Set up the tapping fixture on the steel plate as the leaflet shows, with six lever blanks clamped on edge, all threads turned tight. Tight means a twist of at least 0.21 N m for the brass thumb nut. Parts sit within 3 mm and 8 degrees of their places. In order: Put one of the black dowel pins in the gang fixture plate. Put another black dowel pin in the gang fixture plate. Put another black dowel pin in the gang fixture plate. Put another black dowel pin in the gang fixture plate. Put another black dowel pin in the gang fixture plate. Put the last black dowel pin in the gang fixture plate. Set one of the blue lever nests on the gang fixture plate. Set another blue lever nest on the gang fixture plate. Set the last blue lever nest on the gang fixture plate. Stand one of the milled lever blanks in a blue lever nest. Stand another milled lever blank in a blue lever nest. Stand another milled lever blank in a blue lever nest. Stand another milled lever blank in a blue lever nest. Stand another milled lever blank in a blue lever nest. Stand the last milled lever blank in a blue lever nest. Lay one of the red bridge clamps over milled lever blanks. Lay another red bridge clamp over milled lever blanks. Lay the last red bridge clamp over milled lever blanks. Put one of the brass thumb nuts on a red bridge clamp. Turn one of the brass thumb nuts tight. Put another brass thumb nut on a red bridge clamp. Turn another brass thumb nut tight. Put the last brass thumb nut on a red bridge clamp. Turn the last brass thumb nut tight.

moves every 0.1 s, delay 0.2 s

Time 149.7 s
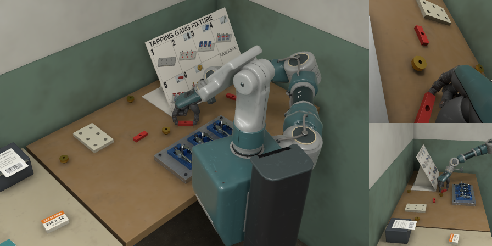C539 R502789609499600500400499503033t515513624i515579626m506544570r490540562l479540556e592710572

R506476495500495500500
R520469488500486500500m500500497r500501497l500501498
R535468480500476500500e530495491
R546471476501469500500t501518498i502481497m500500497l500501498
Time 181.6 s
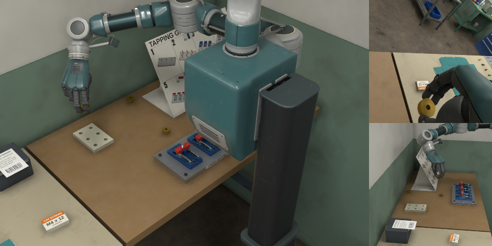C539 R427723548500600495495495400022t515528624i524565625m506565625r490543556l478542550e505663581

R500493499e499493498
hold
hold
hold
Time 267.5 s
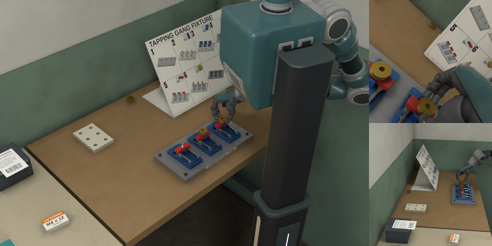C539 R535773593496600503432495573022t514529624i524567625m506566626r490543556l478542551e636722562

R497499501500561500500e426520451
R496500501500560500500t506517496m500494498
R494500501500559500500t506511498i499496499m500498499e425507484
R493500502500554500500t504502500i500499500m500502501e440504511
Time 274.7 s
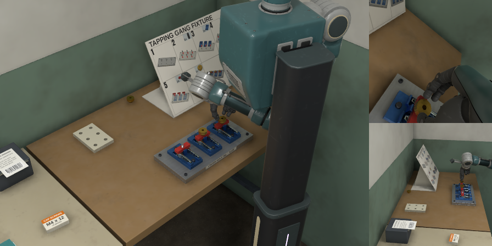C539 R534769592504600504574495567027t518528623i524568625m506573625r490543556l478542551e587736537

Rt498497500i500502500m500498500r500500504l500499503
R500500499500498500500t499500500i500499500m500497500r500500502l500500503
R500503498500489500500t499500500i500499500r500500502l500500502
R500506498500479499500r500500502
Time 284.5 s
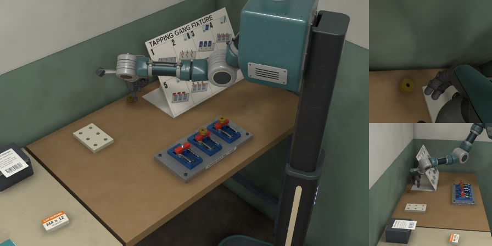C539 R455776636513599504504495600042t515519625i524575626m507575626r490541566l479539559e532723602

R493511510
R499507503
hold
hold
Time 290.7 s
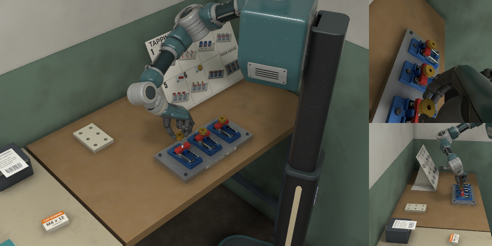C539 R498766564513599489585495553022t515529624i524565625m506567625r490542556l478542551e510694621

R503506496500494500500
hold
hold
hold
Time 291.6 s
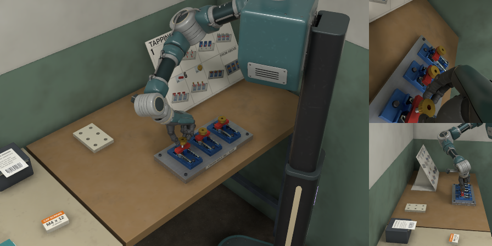C539 R500768562514599494573493568022t515529624i524565625m506567625r490542556l478542551e506693613

R501507499
hold
R501502499
hold
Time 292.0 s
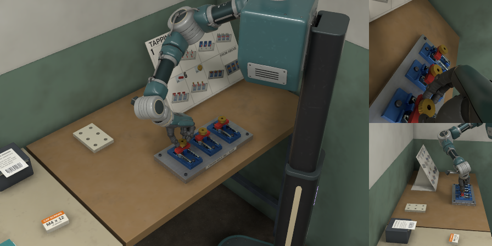C539 R499771562514599495573493568022t515529624i524565625m506567625r490542556l478542551e504692612

hold
R501501500500515500500t501517495i499492498m500490496r500501500
R501501500500530500500t501518494i499491497m500489496
R501501501500542500500
R502500501500547501500e523508530
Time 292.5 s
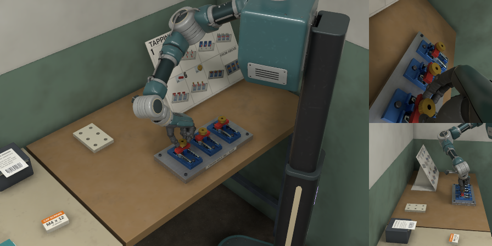C539 R500771562513599493581493558022t514529624i524565625m506567625r490543556l478542551e505692613

R502500501500550501500
R502500500500551500500t504519494i498492498
R502500500499550500500
R501500499499549500500t503515496i499494499m500492497e538505534
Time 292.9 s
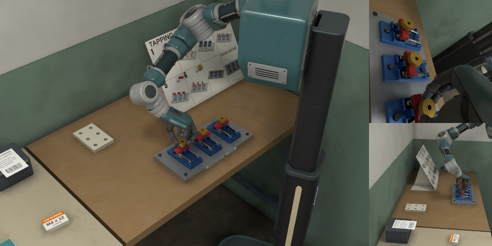C539 R500771562506599487600494497021t513529624i524565625m506567625r490543556l478542551e514696625

R501500499500545500500t500505499i500497499m500497499
R501500499501535500500t499499500i500500499m500501500
R499500497506505497500t499498500i500501500m500501500
R496500495511474494500t500498500i500501500m500501500
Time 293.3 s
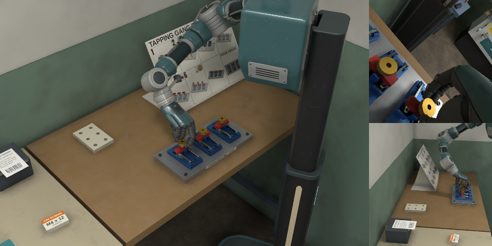C539 R500771562498599487577494437023t513529624i524566625m507568625r490543556l478542551e529698638

R495500494510452495500t500498500i500502500m500501500e446491455
R498500496505443498500t500497500i500503500m500503500e453489456
R501500498501439500500m500502500e462489459
R502500499501438500500
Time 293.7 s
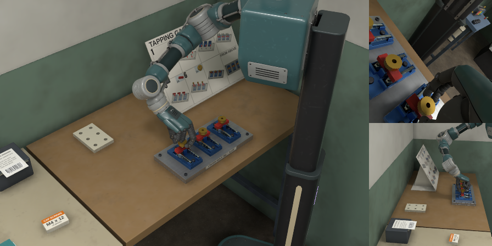C539 R499771561505600498595495469029t513526624i525570625m507570625r490543556l478542551e519697629

R502499498501437500500
R502499497501438500500t502502501i499498500m500497500r500497510l501497509e476486466
R502499498501444500500t502504501i499496501m500495500
R502500499501453500500t502504500m500495500
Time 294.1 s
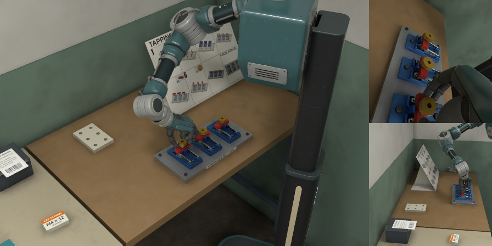C539 R499771561504600502586495551032t513524624i524570625m507572625r490543556l478542551e506693614

R502500499501472500500t501504500i500501500m500498500
R501500499501489500500t501505499i500498499m500498499
Rt501512497i499494498m500495498r500500497l500500497
Rt501519494i499490497m499491496
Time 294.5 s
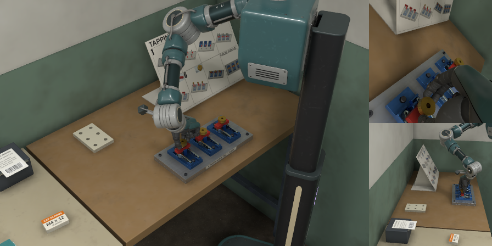C539 R500771561502600505547495588026t515528625i524569626m507568626r490540566l479539560e500689606

R500499499500503500500t502520493i499490497m499490496r500500497l501500497
R499499500500518500500t502520493i499489497m500489496r500500497l501501498
R498498501500536500500l501501498
R498498501500550500500r500500497l500500498e514510522
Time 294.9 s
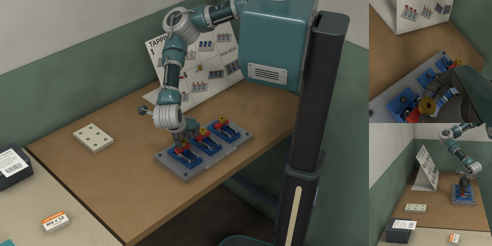C539 R500771561503600505549494587022t514530624i524568625m506567625r490540563l479539557e500689605

R499499501500558500500t504519494r500500497l500500498
R499498501500562500500
R499498501499562500500t505518494m499489496r500501497l500501498e528510539
R500498501499562500500
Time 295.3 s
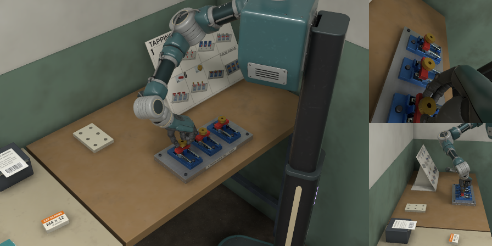C539 R499771561505600503594494534022t513531624i524567625m507568625r490540559l479540554e505693613

R500498501500562501500
R500498501500563500500t505517495i498490498r500501499l500501498
R500498501499563500500e550504543
R501498501499563501500
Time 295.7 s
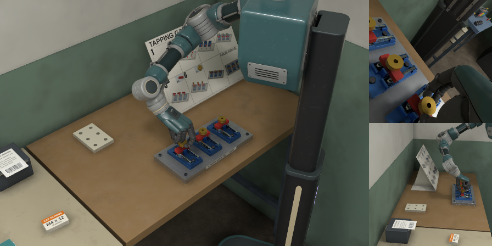C539 R500771562505600499587495452022t514530624i524567625m506567625r490541557l478541552e519698629

R501497501499562501500t503516495i498490497m500491497r499501499
R502497500499558501500t502515495
R502497500499554501500t502514496i498490497m500492497r500501499e555510516
R501497499499552501500
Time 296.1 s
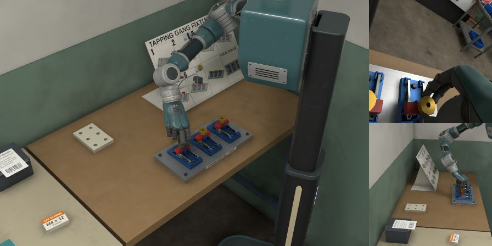C539 R500771562502600496520496402022t515531624i524568626m506567625r490542556l478542551e539699644

R501497499499551501500r500501500
R501497498499549501500e556528486
R501497497499550501500
R501497497499551501500
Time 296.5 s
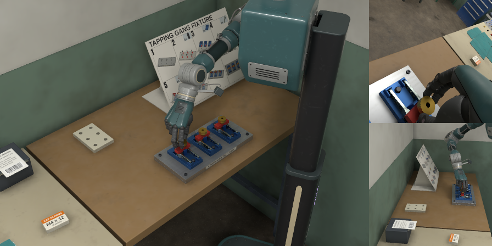C539 R500772562498600496451496413022t515530624i524568625m506566625r490543556l478542550e560705648

R500497497500554501500
R500498497500558501500
R499498497500561501500i498491498m500495498e541537414
R499498497501562501500
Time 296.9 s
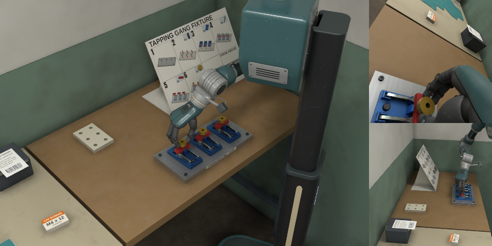C539 R501772562496600498405496468022t515529624i524568625m506565625r490543556l478542550e583720632

R498498498501562501500e510522407
R498499498501562501500t501514496i499494498m500496499e494514413
R497499498501558501500t500506498i500497499m500498499
R497499499501551500500t501500500i500501500m500501500e477502435
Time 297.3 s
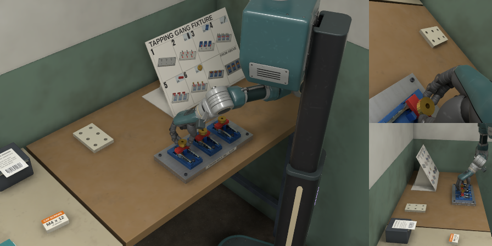C539 R501771561496600502414496551022t515529624i523567625m506565625r490543556l478542550e595733596

R497499499501522500500t501500500i500502500e481503484
R498499499501486500500t501500500i500503500m500502500
R500500501500457499500t501499500i500503500m500503500
R501499501500444499500t501498500i500504500m500504500
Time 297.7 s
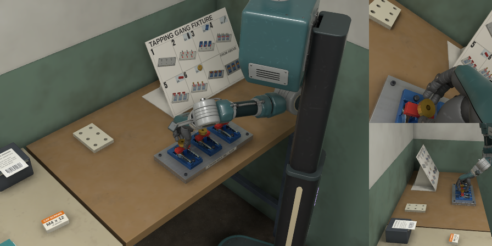C539 R500771561497600505449494586026t514526625i523568625m506566625r490543556l478542550e588735574

R501499501500438500500t499496499m500504500r500498503l500499504
R501499499500437500500i500501500r500497504l500499503
R500499498500437499500r500499505l501498506e477468593
R500499498500437499500t500500501r500499503l500499502
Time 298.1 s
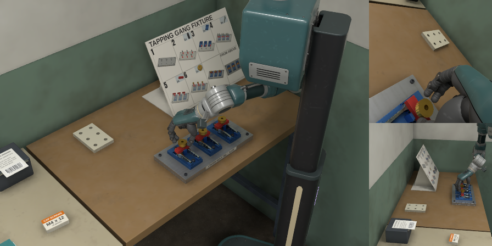C539 R501771562495600502404495527034t515522624i524572625m506571625r490542558l478541552e592732601

R500499499500440499500t500501500l500500502
R500500499499444500500t500501500r500500502l500500502
R500500499499448500500m500501501r500500502
R499499500499451499500r500500502
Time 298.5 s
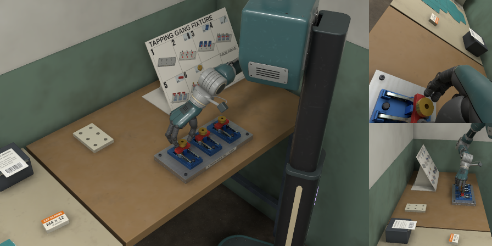C539 R500771562496600499416496446035t515521624i524572625m506571625r490540562l478540556e580718635

R499499500500452499500r500500502l501500502
R498499500500452499500r500500502e445469510
R499499499500452500500r500500502
R499499498499451499500l500499501
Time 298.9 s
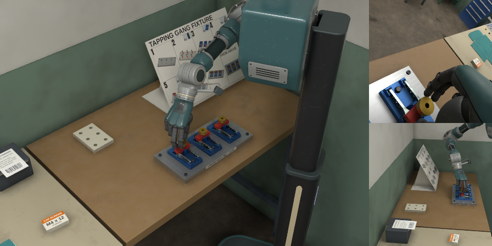C539 R500771562498600496469496405035t515522624i524572625m506572626r490540564l479540558e557702649

R500500498500446499500
R499500497500441499500
R499499496500438499500
R499499496500438499500
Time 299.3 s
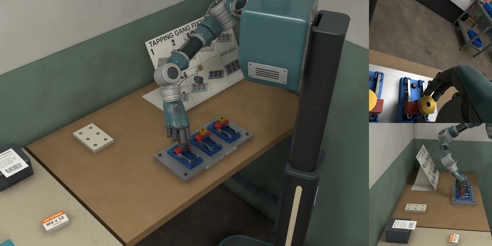C539 R500771562502600496539496408035t515522624i524572625m506572626r490540566l479539560e538697645

R500499497501438500500e451492457
R501500497501437500500
R501500497501437500500
R501500496501438500500e465485456
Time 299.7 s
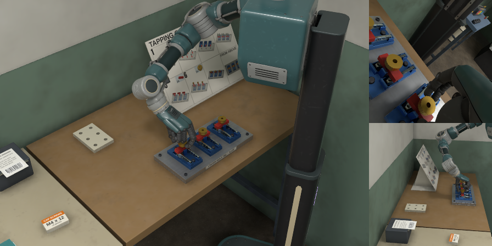C539 R499771562504600498595495469035t515522624i524572625m506572626r490540566l479539560e518696630

R502500497501438500500e468480459
R502499498501439500500t500503500i500497500m500496500
R502500498501445500500t500505500i500496500m500494500
R502500499501455500500i500496500e493499482
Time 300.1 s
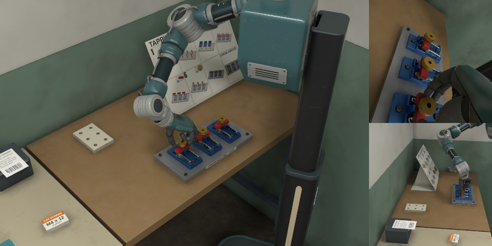C539 R499771561504600502585495553035t515522624i524572625m506572626r490540566l479539560e504690613

R501500499501473500500t500504500i500501500
Rt500504500i500501500m500500499
Rt500501500i500498500m500498499
Rt501507498i499494499m500494498r500500498l500501498
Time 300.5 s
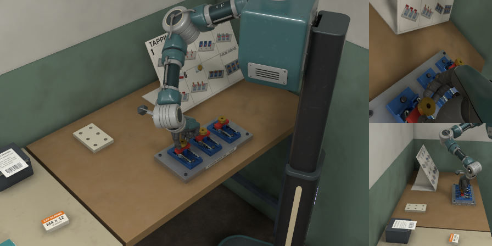C539 R500771561503600505546495589026t515527624i524570625m506568626r490540566l479539560e500688605

Rt501509497i499493499m500492498r500500497l501500497
Rm500493498l501501497
R500499499500511500500t501510497i500494498m500493497r500500497l501501497
R499499499500529500500t501513496i499494498m500492497r500500497
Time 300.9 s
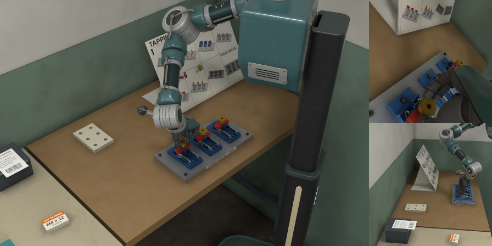C539 R500771561503600505546494589023t515529624i523567625m506567625r490540564l479539558e500688605

R499499500500546500500t501514496i499493498m500491497l500500498
R499499500500555500500t502516495i499492498m500490496r500500497l500500498
R499499500500560500500t503517495i499491498m500489496l500500498
R499499500500562500500r500501497l500501498
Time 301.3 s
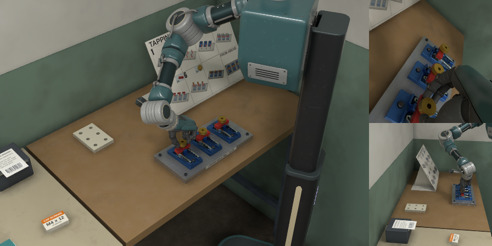C539 R500771561505600504580494560022t514530623i524567625m506567625r490540561l479540555e503691609

R500498501499562501500l500501498e532510541
R500498501499562501500
R500498501499562501500t502516495r500501499l500501498
R500498501499562500500e547505543
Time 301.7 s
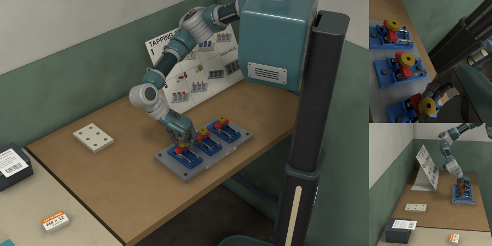C539 R500771562505600499598495479022t515530623i524567625m506567625r490541557l478541552e514697623

R500498501499562500500
R500498500500562501500r499501499
R501498500500560501500
R501497499499556501500e553505521
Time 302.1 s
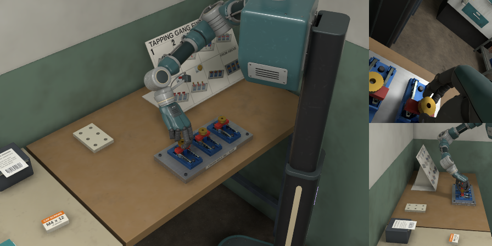C539 R500772562504600496548495412021t515531623i524567625m506567625r490542557l478542551e532699639

R501497499499552501500e555512511
R501497499499550501500t501515495i498490497
R501497499499549502500
R501498498500549501500
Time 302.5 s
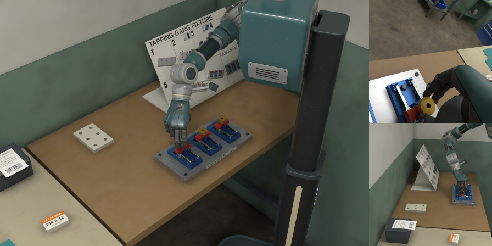C539 R501772562500600496473496404021t516530623i524567625m506567625r490543556l478542551e553702648

R500498497500550501500
R500498498500553501500
R500498498500557502500
R499498498501560501500
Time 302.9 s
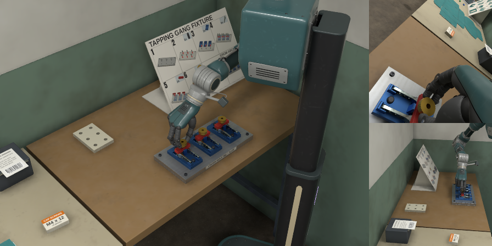C539 R501772562497600497418496443022t516529624i524566625m506566625r490543556l478542551e575714640

R499498498501562501500
R498498499501562501500e519525403
R498499499501562501500e500517411
R498499499501560500500t500511497i499495499m500495498
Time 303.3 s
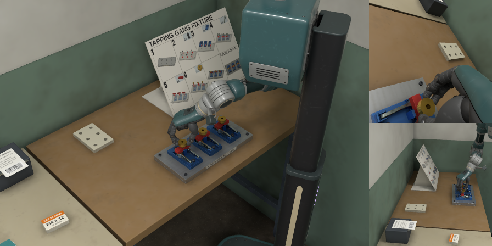C539 R501772561496600500403496524022t516529624i524566625m506565625r490543556l478542551e594730608

R498499499501554500500t500502500i500499500m500499500e480503427
R498499499501535500500t501500500i500501500m500501500e478502465
R499499500501499500500t500499500i500502500m500502500e490503517
R500499501501467500500t501499500i500503500m500502500e506501554
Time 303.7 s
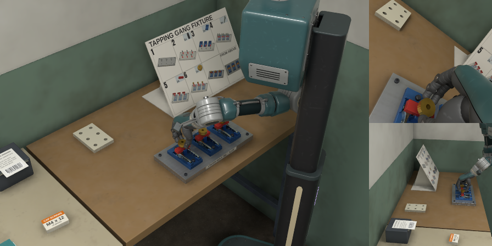C539 R501771561498600504449495586024t515527624i524566625m506566625r490543556l478542551e592734574

R501499502500448500500t501499500i500504500m500503500e516495570
R501499501500440500500t500498499m500503500
R501499500500437500500t499499499
R500499499500437500500
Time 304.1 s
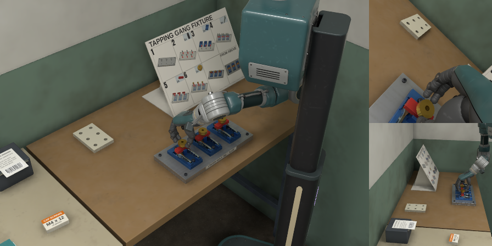C539 R500771561496600503417495555030t517524624i524570625m506569626r490543556l478542551e592734589

R500499499500437500500m500502500r500499502l500499501e469464592
R500499499500439500500t499499501r501497503l501498505
R500499500500443499500i500501500r500498506l500499504
R500499499499446499500r500499504l501498504
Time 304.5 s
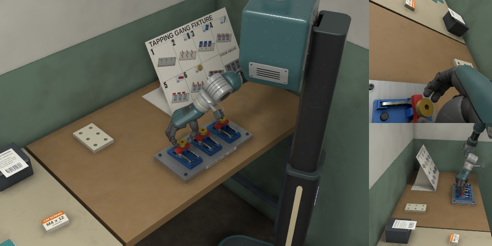C539 R500771562495600500404495472032t516523623i524571625m506571625r490542557l478541551e587725624

R500499499499449499500r500500503l500499504
R499499501499452500500r500500502l501499504
R499499501499453500500t500499500r500500502e445466514
R498499500499452499500r500500502
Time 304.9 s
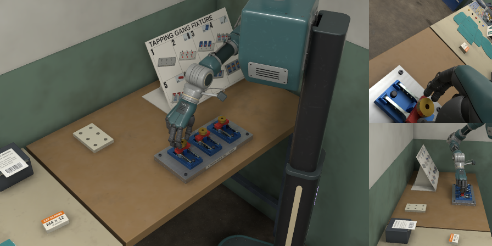C539 R500771562498600497448496414034t515522624i524572625m506572625r490540562l478539557e565708646

R499499498500450499500r500500502l500500501
R499500497500446500500r500500502
R500500497500442500500
R499499497500439499500
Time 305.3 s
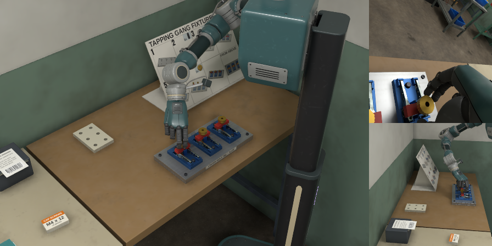C539 R500771562501600496514496401035t515522624i524572625m506572625r490540565l479539559e544698648

R499499496500438499500
R500500496500437499500
R501500496500438499500e455491455
R501500497501438500500e459488455
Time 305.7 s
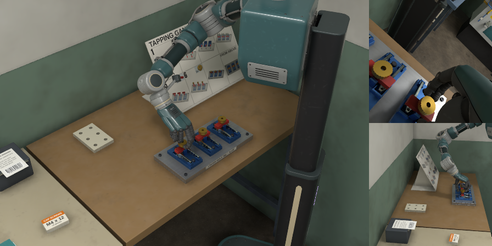C539 R499771562504600497583495444035t515522624i524572625m506572625r490540566l479539560e524697635

R501500497501438500500e463485457
R502500496501438500500e468484459
R502500497501438500500t500502500i500499500m500498500e473483462
R502500497501443500500t500505500i500496500m500495500
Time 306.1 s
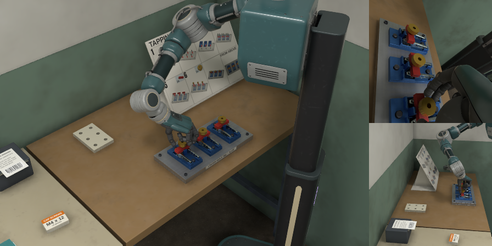C539 R499771561505600501596495527035t515522624i524572625m506572625r490540566l479539560e508693618

R502500498501450499500t500505500m500495500e491496480
R501499499501468499500t500505500i500496500m500495500
R501500499500486500500t500504500i500501500m500500499e501504498
Rt500503499i499498500m500498499
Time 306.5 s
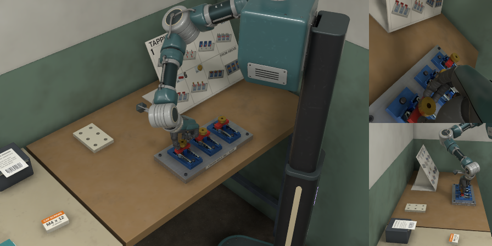C539 R500771561503600505551494586028t515526624i524569625m506568626r490540566l479539560e500688606

R500500499t501510497i499495499m500494498r500501498l500501498
Rt501517495i499491498m500490497r500500497l501500497
Rl501501497
R500500499500507500500t502517494i499491497m500490496r500500497l501501497
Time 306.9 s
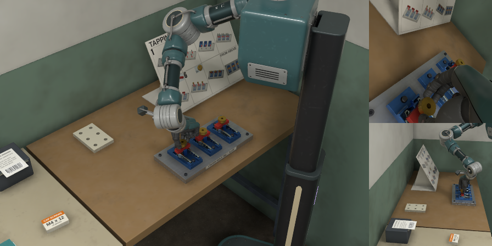C539 R500771561503600505546495589023t515530624i524568625m506567625r490540565l478539558e500689605

R500499500500524500500t501512496i499494498m500492497r500500497
R499499500500541500500t501510497i499495499m500493497l500500498
R499499500500553500500t502512497i499494499m500492497r500500497l500500498
R499499501500559500500t502511497l500500498
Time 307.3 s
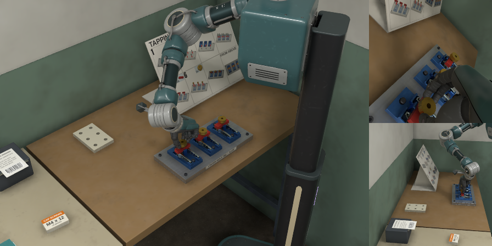C539 R500771561503600504563495577022t515530623i524567625m506567625r490540561l479540555e501690607

R499499501500561500500t502513496i499493498m500491497r500501497l500501498e525511535
R500499501500561500500t502515495i498492498m500490496l500501498
R500499501499562501500t502516495i498491498m500489496
R500499501499562501500r499501499l500501499e541507544
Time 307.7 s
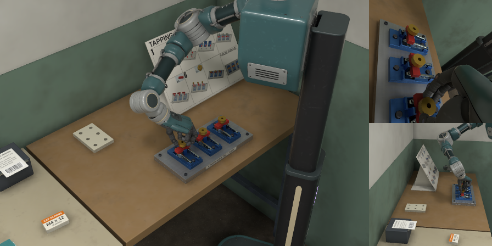C539 R499771561506600501600494507022t515531623i524568625m506567625r490541558l479541553e510696618

R500498501499562501500
R500498500499561500500
R501499500499561501500i499491497r500502499
R501498500500560501500
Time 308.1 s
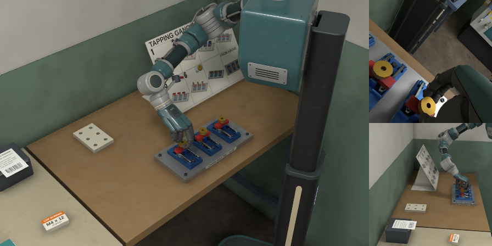C539 R500772562504600497570495428022t515531623i524568625m506567625r490542557l478542551e525699635

R501498500499557501500
R501498499499553501500e553509514
R501497499499550501500
R501497498500549501500e555523493
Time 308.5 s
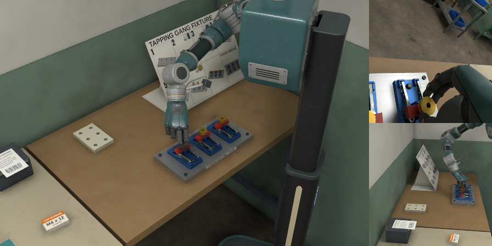C539 R500772562501600495495495400021t516531623i524568625m506567625r490543556l478542551e547701647

R501498497500549501500t501513496m500491496
R501498497500550502500t500512496i498492498m500492497
R500498497500552502500t500509497i498494498m500493497
R500498497500556501500t500512496
